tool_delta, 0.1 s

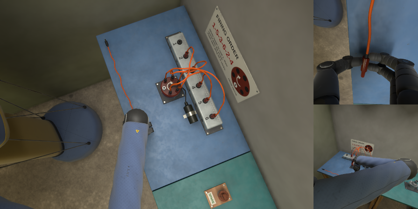R -88 1103 41, 5 99 -10, 93 -1 37, 11, tips 0 -18 157, 15 16 158, -15 15 160. Base. Camera 1121, 0 98 18, 100 0 0

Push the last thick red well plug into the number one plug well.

R503506468495505500489t500513493i500490496m500486493 B500500500
